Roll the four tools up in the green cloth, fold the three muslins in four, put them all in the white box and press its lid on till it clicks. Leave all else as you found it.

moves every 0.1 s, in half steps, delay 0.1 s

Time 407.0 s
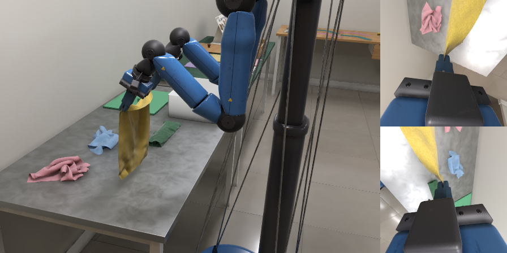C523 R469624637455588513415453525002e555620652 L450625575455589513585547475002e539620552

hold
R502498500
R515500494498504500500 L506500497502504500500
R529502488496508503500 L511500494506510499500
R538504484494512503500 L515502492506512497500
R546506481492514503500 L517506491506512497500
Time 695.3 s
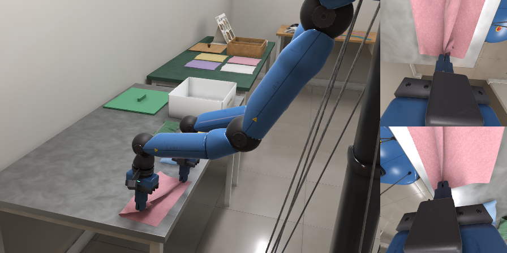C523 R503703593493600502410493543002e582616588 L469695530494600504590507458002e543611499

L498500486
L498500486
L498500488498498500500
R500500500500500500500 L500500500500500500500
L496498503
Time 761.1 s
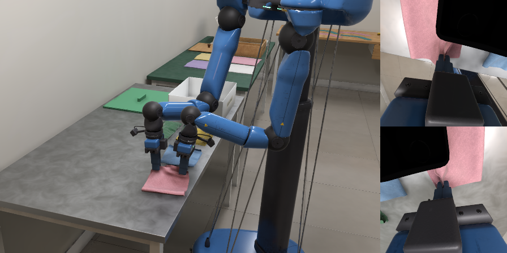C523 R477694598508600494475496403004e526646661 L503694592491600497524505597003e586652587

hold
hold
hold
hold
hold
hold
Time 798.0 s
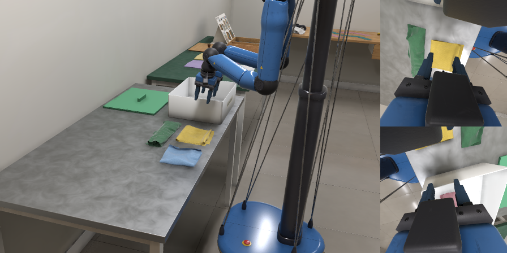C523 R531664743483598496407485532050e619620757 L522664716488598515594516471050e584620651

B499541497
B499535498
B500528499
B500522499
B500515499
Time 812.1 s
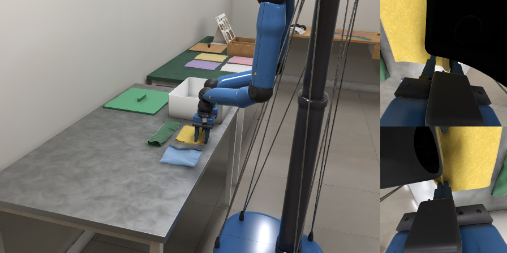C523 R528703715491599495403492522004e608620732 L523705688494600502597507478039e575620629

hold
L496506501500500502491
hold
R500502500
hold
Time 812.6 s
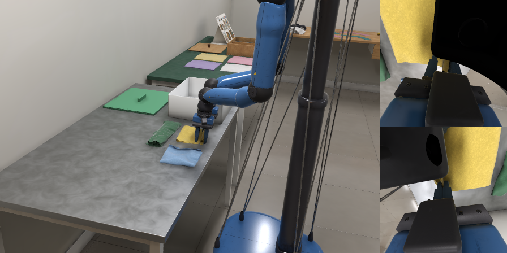C523 R528703715491599495403492522004e608620732 L523705688493600502597507479030e575620629

hold
L496506501500500502492
hold
hold
R500500500
L502506500500500500492
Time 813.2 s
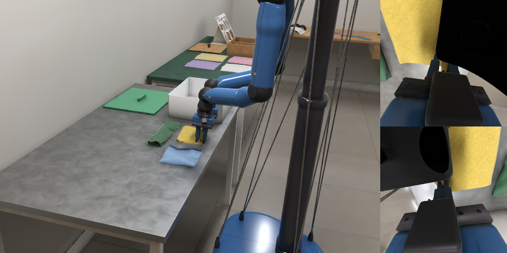C523 R529704715491599494403492522004e609620732 L522705688492600502597508479023e575620629

hold
L502506498500500500492
R502500500
L500508498500500498494
L500508498500500498494
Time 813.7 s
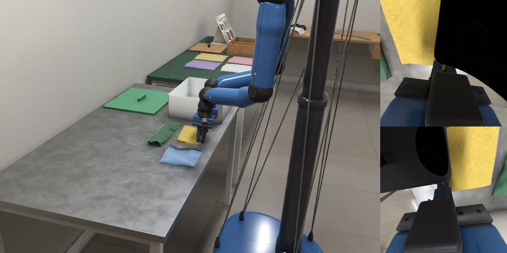C523 R529703715491599494403492522004e609620732 L522705688492600502597509479012e575620629

L502508498500500500494
hold
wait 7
R498502500
hold
hold
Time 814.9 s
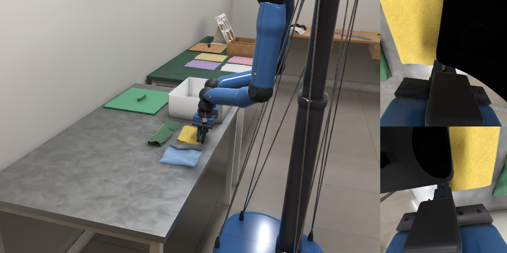C523 R529704715491599494403492522004e609620732 L522705688491600502597509479011e575620629

hold
R496492501 L498498498502502498500
R492482503 L494488499504502497500
R490474504502502500500 L488474502506502497500
R488470502502504500500 L487466504506504497500
R488468502500504500500 L487464504504504499500
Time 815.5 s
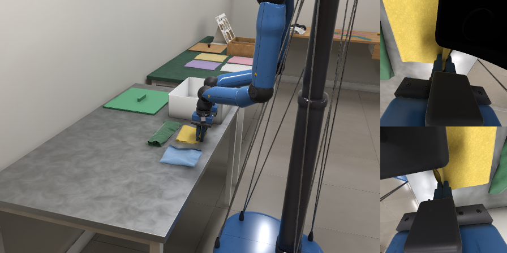C523 R528700716491599495403492523004e609620732 L521702688493600505597508477011e576620628

R488470504 L488466504504502499500
R490476504500502502500 L492472503504502499500
R494484501 L494482503
R498492500 L496492501502500500500
hold
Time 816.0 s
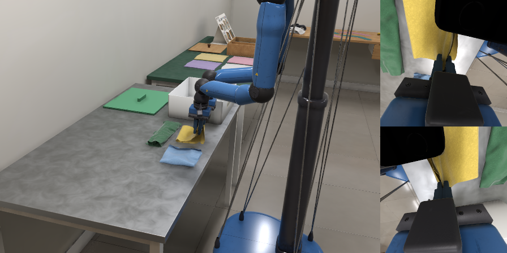C523 R525693716490599496404491525004e608620732 L518694689494599508597508475011e576620628

hold
hold
R498500500 L500500500
R496500501 L498500500 B499500500
R494500501 L494500503 B497500500
R492500501 L492498503 B496500500
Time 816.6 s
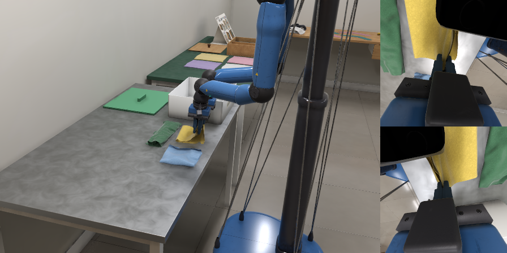C523 R525693716490599496404491525004e608620732 L518694689494599509597508475011e576620628

R492498503 L490498504 B495500500
R490498504 L488500504 B493500500
R487500504 L487500504 B492500500
R483500505 L485500505 B491500500
R481500507 L481498505 B490500500
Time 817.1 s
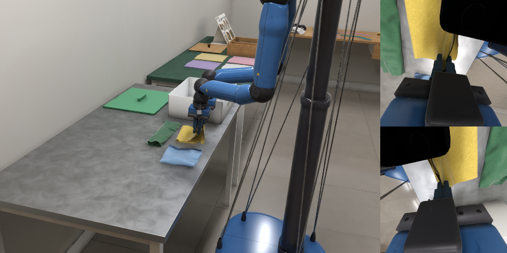C523 R525693716490599496404492525004e608620730 L518694689494599509597508476011e577620629

R479500508 L479498508 B489500500
R477500508 L477500508 B488500500
R475498508 L475500508 B487500500
R475498508 L475500508 B486500500
R473498509 L473498509 B485500500
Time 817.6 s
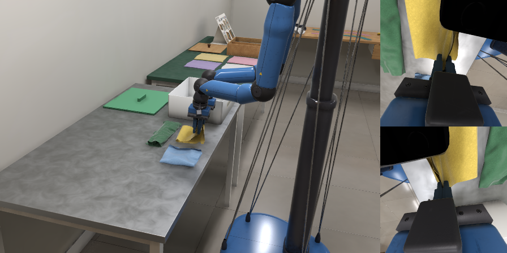C523 R524693717490599495404492525004e608620728 L517694689494599509597508476011e579620631

R473500509 L471498509 B485500500
R471498509 L471498509 B484500500
R469500511 L471500509 B484500500
R469500511 L469500511 B484500500
R469498509 L469500511 B484501500
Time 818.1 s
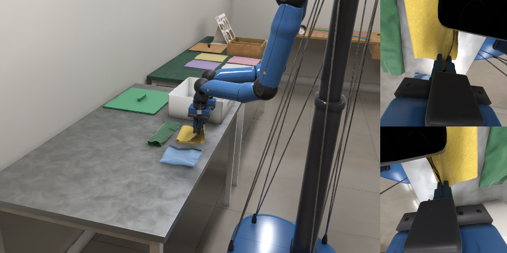C523 R525693717490599495404492525004e609619725 L518694689494599509597508476011e581619633

R469500509 L469498511 B483501500
R469500509 L469498509 B484500500
R471498509 L471498509 B484500500
R471498511 L471500511 B484500500
R469498511 L471500509 B484500500
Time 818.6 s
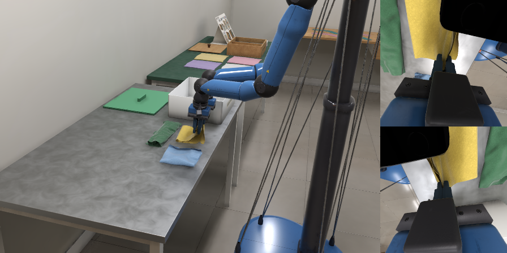C523 R525693716490599496404492525004e608617722 L518694689494599509597508476011e582617636

R471500509 L471498509 B485500500
R473500509 L473498509 B486500500
R475498508 L475500508 B487500500
R477498508 L475500508 B488500500
R477500508 L477498508 B488500500
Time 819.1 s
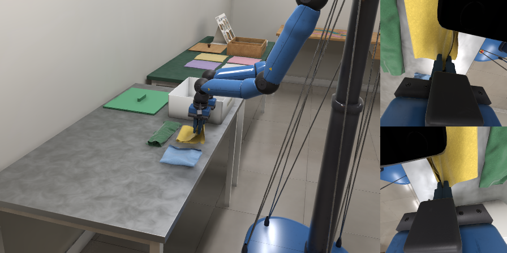C523 R525693716490599496404492525004e608614720 L518694689494599509597508476011e583614638

R479500508 L481500505 B489500500
R483498505 L483500505 B490500500
R487498504 L485498505 B492500500
R487500504 L487498504 B493500500
R488500504 L488500504 B494500500
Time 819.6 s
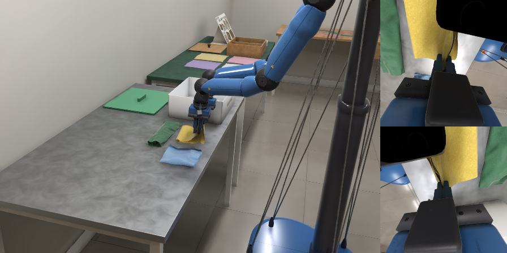C523 R525693716490599496404491525004e607611719 L518694689494599509597508475011e583611639

R490500504 L490502504 B495500500
R494500503 B497501500
R496500501 L498498500 B498500500
hold
hold
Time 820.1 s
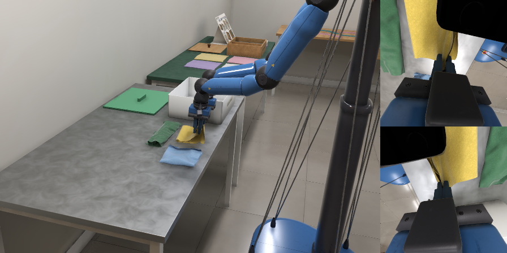C523 R525693716490599496404491525004e607610719 L518694689494599509597508476011e583610640

R500502500 L500502500
R502514500500500502500 L502514500500500502500
R504526499 L502524500499500504500
R508536499501502504500 L504532499499500506500
R510536498501502506500 L506534499499500506500
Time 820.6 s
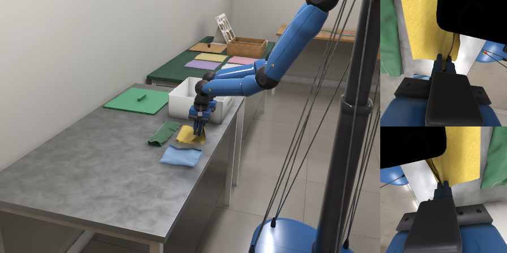C523 R525696716489599496404491525004e606610719 L518697689493599509597509475011e583610640

R514528498 L510528498499500504500
R515518495500500502500 L512518498498500502500
R519510495501500504500 L517512495
R523506492 L521508492498500500500
R525504492500500502500 L523504492
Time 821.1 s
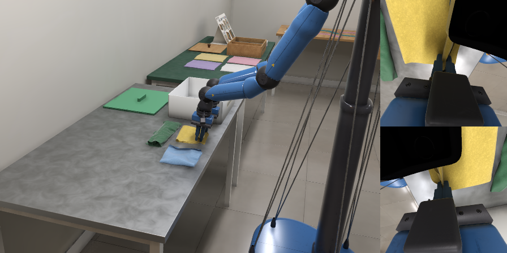C523 R529703716486599496404487526004e610612718 L521704689490599507596512475011e585611640

R525502492500500502500 L523502492
R527502491500500502500 L525502492
R529502491503502504500 L527500491
R529500491 L527500491500502502500
R529500489501500504500 L529500491
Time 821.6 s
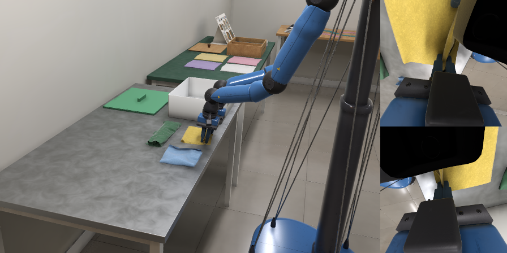C523 R536704713483599498405484527004e620616717 L528704686489599507596512475011e591614636

R529500489501500506500 L529500491
R529500491501502504500 L527498491
R525500492501502504500 L523500492500502502500
R519500493 L519500493
R513500496500500502500 L513500496
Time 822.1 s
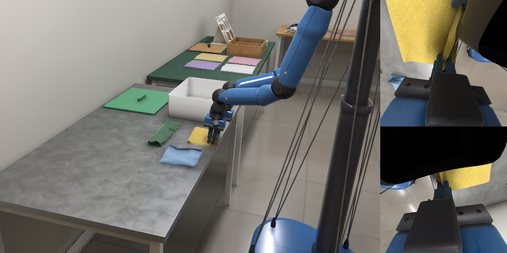C523 R544704711479598499406480527004e631619717 L535704684488599507596514474011e599617631

R510500498 L510502496
L504500499
hold
hold
R510500496503502508500 L512498496
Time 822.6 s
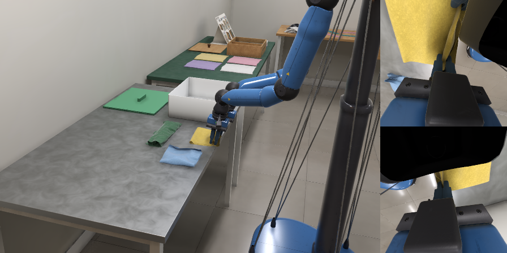C523 R546704710478598499406480527004e634619717 L537704683488599507595514474011e601618630

R517500493504504513500 L523498492500500502507
R515498493502502512500 L521498492501500504500
R508498497 L515496495499500506510
L510498496499500506509
L504498497499500504510
